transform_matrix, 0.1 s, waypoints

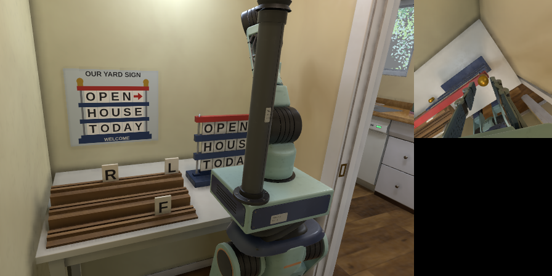R 487 -280 377, 0 0 -100, -35 -94 0, 42. Base. Camera -571 482 572, 87 -39 -30, -39 -92 6
matrix: 0.937 -0.350 -0.003 0.487 -0.350 -0.937 0.004 -0.280 -0.005 -0.003 -1.000 0.377; gripper: 0.042
base: 0.000 0.000 0.000

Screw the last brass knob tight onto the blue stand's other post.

matrix: 0.987 -0.158 -0.006 0.479 -0.158 -0.987 0.004 -0.260 -0.007 -0.003 -1.000 0.430; gripper: 0.050
base: 0.000 -0.001 0.000
